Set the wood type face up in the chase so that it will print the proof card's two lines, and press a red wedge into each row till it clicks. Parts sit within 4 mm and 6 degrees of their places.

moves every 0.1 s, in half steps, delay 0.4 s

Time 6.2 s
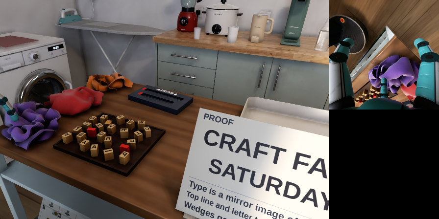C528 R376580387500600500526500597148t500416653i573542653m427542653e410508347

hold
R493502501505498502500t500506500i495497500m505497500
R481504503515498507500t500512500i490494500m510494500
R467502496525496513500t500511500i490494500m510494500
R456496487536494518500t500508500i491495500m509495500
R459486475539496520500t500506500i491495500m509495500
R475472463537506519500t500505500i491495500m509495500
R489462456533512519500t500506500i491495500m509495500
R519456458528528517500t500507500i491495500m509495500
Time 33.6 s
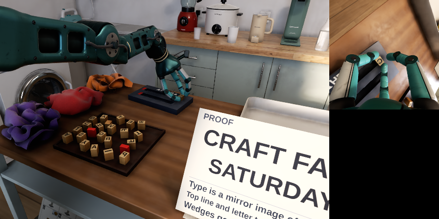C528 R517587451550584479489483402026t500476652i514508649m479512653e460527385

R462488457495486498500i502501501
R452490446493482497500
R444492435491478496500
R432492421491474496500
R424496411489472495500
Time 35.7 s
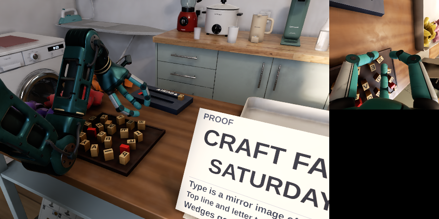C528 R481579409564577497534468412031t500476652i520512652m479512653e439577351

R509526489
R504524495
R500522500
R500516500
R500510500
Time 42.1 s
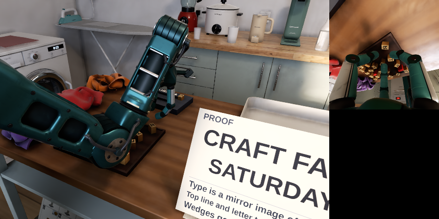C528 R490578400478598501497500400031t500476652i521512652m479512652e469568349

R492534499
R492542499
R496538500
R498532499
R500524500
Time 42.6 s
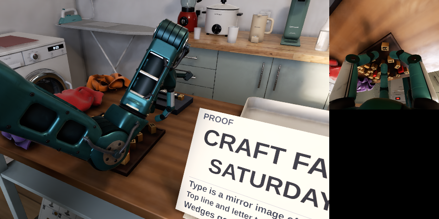C528 R490580400478598500497500400031t500476652i521512652m479512652e468568348

R500516500
R500510500
hold
hold
hold
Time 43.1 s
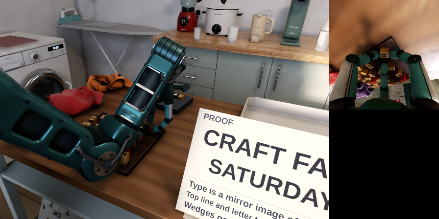C528 R489589400478598500498500400031t500476652i521512652m479512652e464572345

Rt500504500i496498500m504498500
hold
Rt500504500i496498500m504498500
Rt500501500i499499500m501499500
Rt500503499i495497498m504497498
Rt500504498i494496497m505497497
R500498500t500506498i493496497m506497498
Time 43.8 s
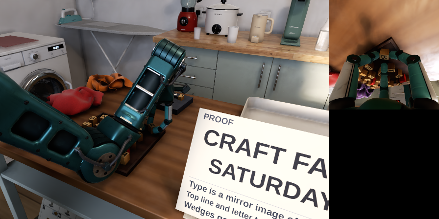C528 R489589400478598500497500400026t500479652i519511652m481511653e464573345

R500492500
R500478500t500505498
R500462500
R504452506501494494500
R512452518503482484500
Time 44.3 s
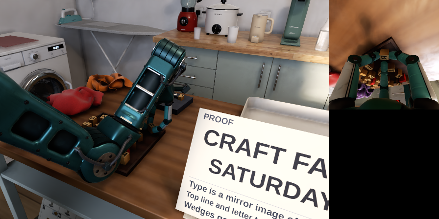C528 R489589400478598500497500400019t500480652i518510652m488507650e464573345

R521462536507462466500
R530478555508442449500
R533492568504428436500
R534498570502422433500
R535500568497420433500
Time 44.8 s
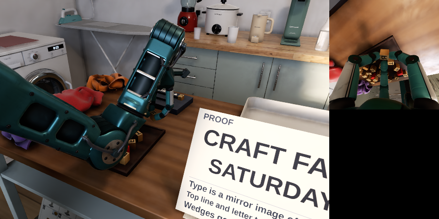C528 R491579402486599500506501400018t500481652i518510652m489506650e467569349

R537498565495418432500
R537496560491418432500
R536494558486420434500
R534490557483420435500
R530488555480418436500
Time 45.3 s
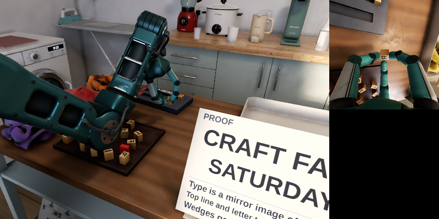C528 R502577420540591511564481426018t500481652i518510652m489506650e463564358

R525488551475418438500
R521488547472418441500
R516490542468416444500
R511492538465416447500
R505494533463416451500
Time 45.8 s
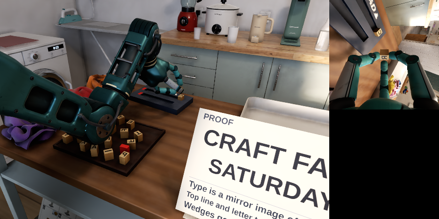C528 R511574436567562542572431487018t500481652i518510652m489506650e459564362

R500496529460416452500
R498498523460416453500
R494502517459414455500
R492502512458414457500
R490506507458414457500
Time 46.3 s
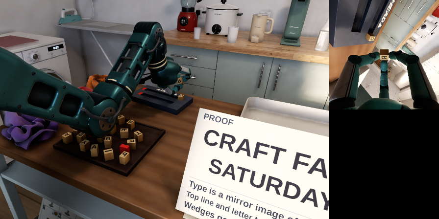C528 R514571447549550571517414549018t500481652i518510652m489506650e460561364

R489508506457414459500
R489512504459412460500
R489510506462412459500
R490512507464412458500
R491510511467410457500
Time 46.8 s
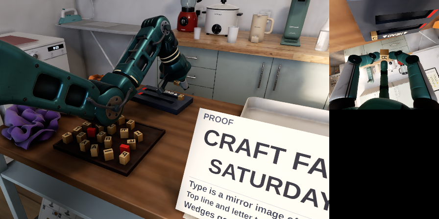C528 R512572450513566574441446559018t500481652i518510652m489506650e463555367

R493510515470410454500
R496512518475416454500
R500516520478426457500
R502522516484446467500
R501536507494472484500
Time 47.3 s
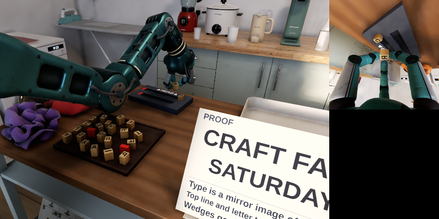C528 R509575452492587548401490501018t500481652i518510652m489506650e465549371

R500538500
R501526498
R500510500
R500506500501500498500
hold
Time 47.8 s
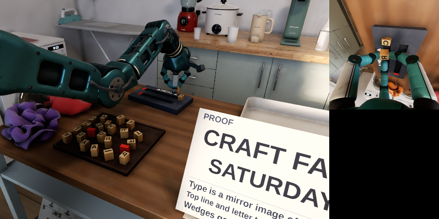C528 R509581455498595532412513455018t500481652i518510652m489506650e464547373

hold
hold
R502506501494502499500
R503512503488504497500
R503512503490502498500
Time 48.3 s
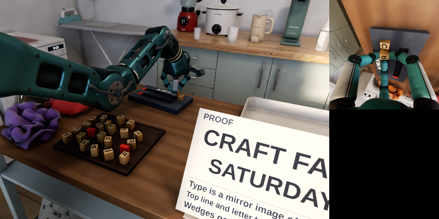C528 R509584455498595532412514454018t500481652i518510652m489506650e464549372

R500508500
R498502495
R496500494498500499500
R500502500489500504500
R504506506482500512500
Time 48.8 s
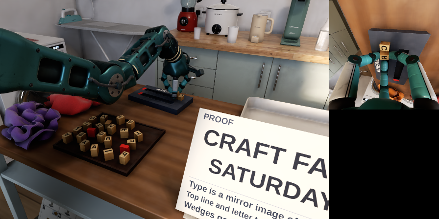C528 R509587455499596527412512455018t500481652i518510652m489506650e463546375

R507508510481500513500
R503506503484500511500
R501502498490500507500
R499500497
hold
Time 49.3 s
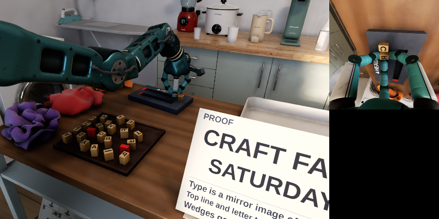C528 R509588455495598518411504454018t500480652i517510652m489506650e465539378

hold
R498496499
R498490499
R498484499t500504499i495497498m499501500
R500482500
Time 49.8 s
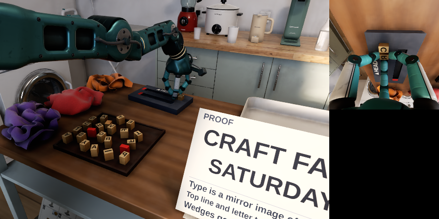C528 R509588456491599513411498454018t500480652i517510652m489506650e468524382

R500482500505500494500
R499482497512500488500
R493488490515502487500t500505498i494497497m501500500
R494492493512502488500
R495498496509500491500
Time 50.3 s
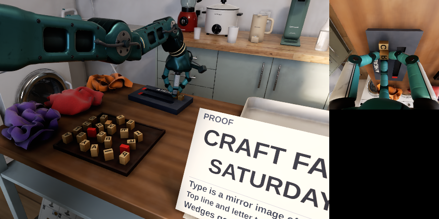C528 R509585455491599513411498454019t500480652i517510652m489507650e468525382

hold
hold
hold
R500500500
hold
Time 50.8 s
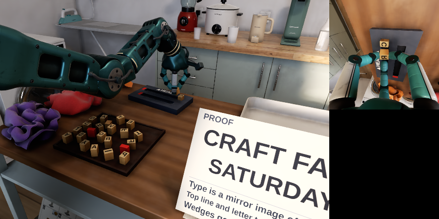C528 R509582455502597523412512455018t500480652i517510652m489506650e463543376

hold
R504506502505498504500
R505512504507498508500
R504520502506498507500
R502522501
R500518500
R498510499
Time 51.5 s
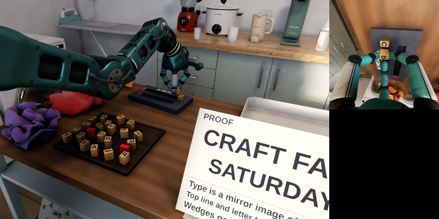C528 R509582455500597524412512455018t500480652i517510652m489506650e463544376

R497504497
R496500494497500501500
R499502497490500507500
R502504505482500512500
R505506509482500512500
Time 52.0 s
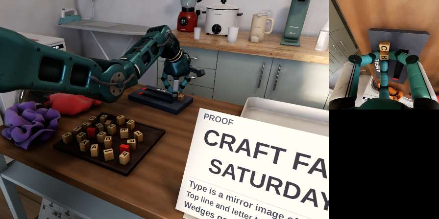C528 R509586455497596527412510454018t500480652i517510652m489506650e464545375

R505506504485500509500
R504502502491500505500e514402522
R501500498e510420517
R501500498e505456509
R501500498500500500500e502486505
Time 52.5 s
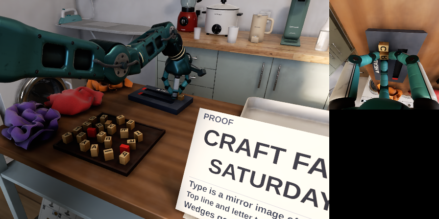C528 R509587456491598517412500453018t500480652i517510652m489506650e467533379

hold
hold
R500496500e499524497
R498490499e498540495
R498484499e497534497
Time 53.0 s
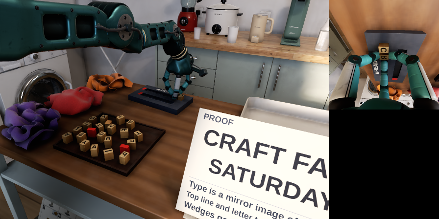C528 R510588455489598513412496453018t500480652i517510652m489506650e469517383

R498480499
R498482499504502495500
R496484498509502489500
R494488495512502488500i495497499
R494494495509500491500
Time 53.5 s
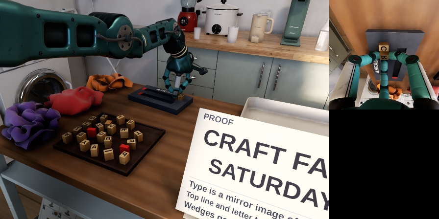C528 R510586455489598513412496453018t500480652i517510652m489506650e469523382

R497500497504500495500
R501500498
Ri494496497
hold
hold
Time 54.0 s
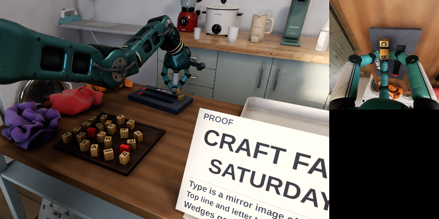C528 R509582455496598520411506455018t500480652i518510653m489506650e465539378

R502506505500498504500
R505514509499498506500
R504518506
R501518503
R500516500502500501500
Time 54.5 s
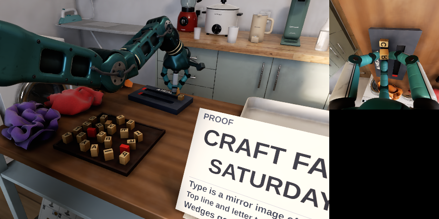C528 R509582455497598521411507455018t500480652i517510653m489506650e465540377

R498510499
R496504494
R493502490
R498502495495500502500
R501504503489500506500
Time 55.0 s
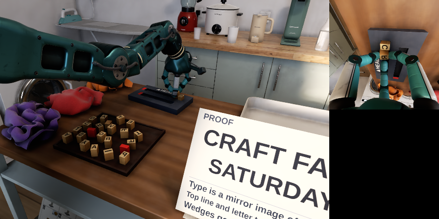C528 R509586456494598521411504454018t500480652i517510653m489506650e466537378

R504504506485500509500
R502504501488500508500
hold
R499500497497500501500
hold
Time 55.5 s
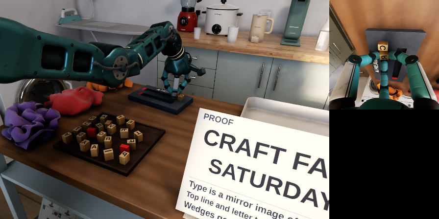C528 R509586455493598519411502454018t500480652i517510653m489506650e466535379

Ri495496498
Ri495496498
Ri495496498
R499500497i495496497
R498494499501500498500
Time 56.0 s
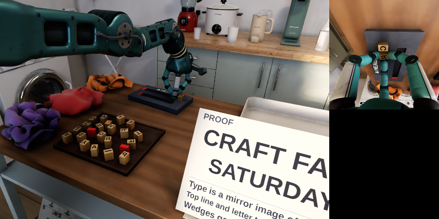C528 R509587455489599512412496454018t500480652i517510653m489506650e469521382

R498488499502500496500i495496497
R496486498504498495500t500504498i496496498m499501500
R499486497505498494500i496496498
R499494497503500493500t500505498i496496498
R500498500502500495500i496496498
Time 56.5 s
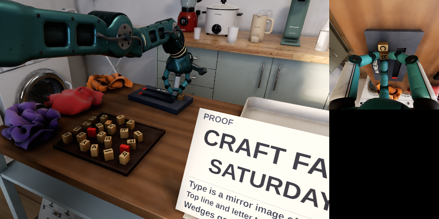C528 R509586455489599513412496454018t500480652i517510653m489506650e468523382

Ri495496497m501500500
Ri495495497
Ri495495497
Ri495495497
Ri495495497
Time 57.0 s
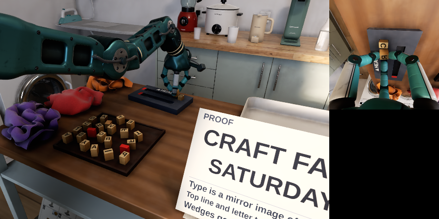C528 R509584455494599516412503453019t500480652i517510653m488507650e466534380

Ri495496498
Ri495496498
R500498500i495496498
Ri495495497e500514500
Ri495495497e500522500
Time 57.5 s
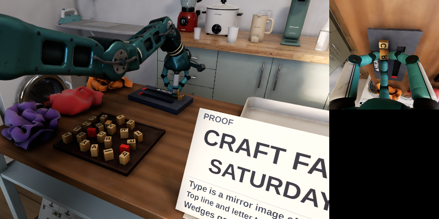C528 R509584455494599516412503453018t500480652i517510652m489507650e466534379

Ri495495497e499526502
Ri495495498e501522503
R500500500500500500500i495495498e501524503
R500498500i495495498e501524503
Ri495495497e502524505
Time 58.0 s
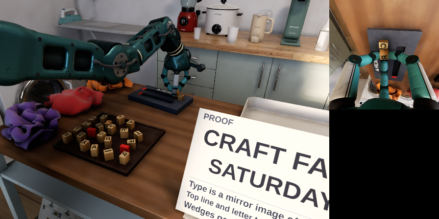C528 R509584455494599516412503453018t500480652i517510652m489507650e466537380

Ri495495497e502522505
R500500500i495495497e503518503
Ri495495497e501516503
Ri495495498
R500502500i495495498e501508503
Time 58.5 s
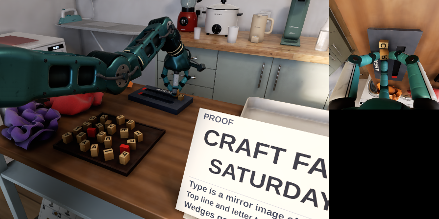C528 R509584455495599516412503453019t500480652i518510652m489507650e466543381

Ri495495498
Ri495495497
Ri495495497
Ri495495497
Ri495495497
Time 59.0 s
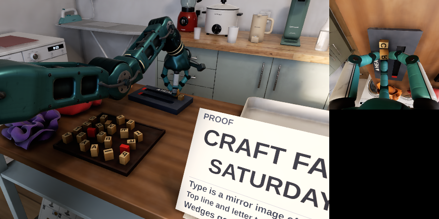C528 R509584455495598516412503453019t500480652i518510652m489507650e467547382

Ri495495497
R502502501502500496500i495495498
R501506503502502495500i495495498
R501510503502502495500i495495498
R499512502i495495497
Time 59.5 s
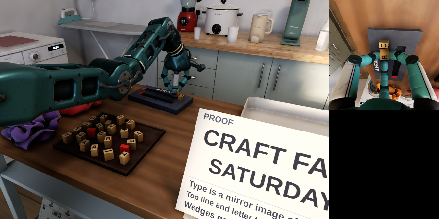C528 R509584455495599516412503453018t500480652i517510652m489507650e467547382

R500512500i495495497
R500508500i495495497
R499504497i495495497
R496502494i495495498
R497502497494500504500i495495498
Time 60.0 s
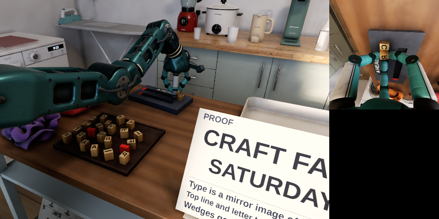C528 R509586456498598518412506454018t500480652i518510652m489507650e466550381

R502504505485500509500i495495498
R502504505483500510500i495496498
R502504501490500507500i495495497
R502506501i495495497
R505506498i495495497
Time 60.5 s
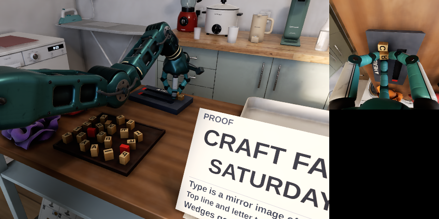C528 R509587455497599516412505454018t500480652i517510652m489507650e466550381

R506506496i496496498
R506504496i496496498
R506502496i496495498
Ri496495498
Ri496495498
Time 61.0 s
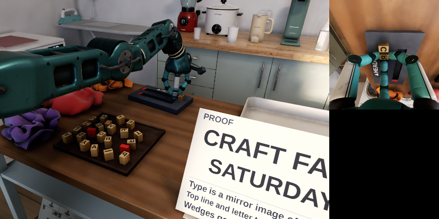C528 R509588456492599509412497453018t500480652i517510652m489507650e468536384

R500502500i496495498
Ri496495498
Ri496495498
Rt500503499i497497499
Rt500501500i499499500
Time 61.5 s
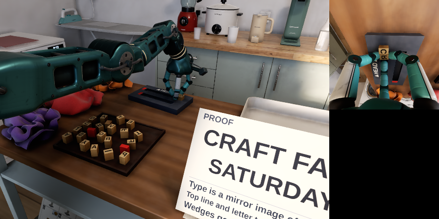C528 R510588455492599509412497453018t500480652i517510652m489507650e468536383

R500500500t500499500i501500500m499500500
Rt500499500i501501500m498501500
R500500500t500498499i502501499
R497498501t500498499i502501499m497502500
R497496501t500497500i503502500m497502500
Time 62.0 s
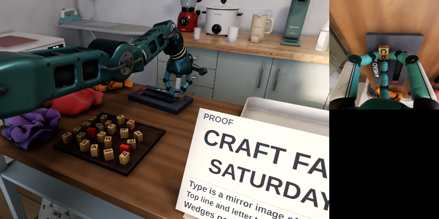C528 R510588455492599509412497453019t500480653i518510653m489507650e468536384

R499492502m495503501
R500488500m495503502
R500490500m495503502
hold
hold
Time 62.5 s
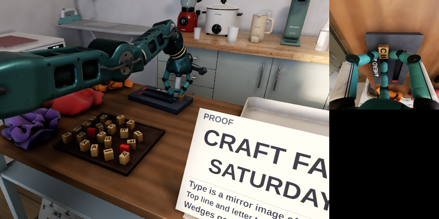C528 R510588455492599509412497454027t500476652i521512652m485509650e468536384

hold
Rm499501500
R500494500e499496497
R500482500e499484497
R500468500e499470497
R500458500e498462499
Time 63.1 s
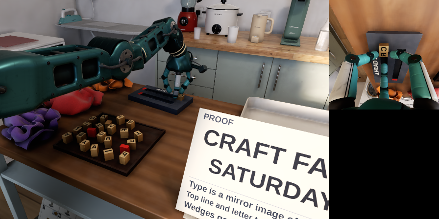C528 R510586455492599509412497454032t500475652i522512652m480512652e468535384

R500454500e498460499
R500460500e498462499
R500464500e499464497
R500462500e499462497
R500464500e499464497
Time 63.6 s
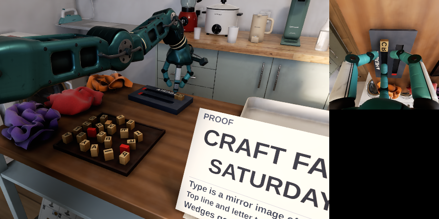C528 R510580455492599509412497454033t500475652i522512652m479512652e468529384

R500466500e499466497
R500470500e499468497
R500466500e499468497
R500466500e499466497
R500464500e499464497
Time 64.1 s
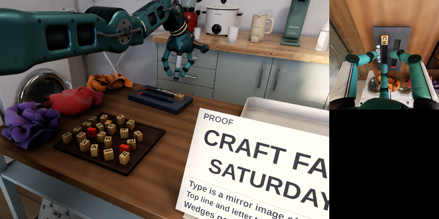C528 R510569455492599509412497453033t500475652i522512652m479512652e468519384

R500468500e499466497
R500468500e499468497
R500468500e499468497
R500466500e499468497
R500468500e499468497
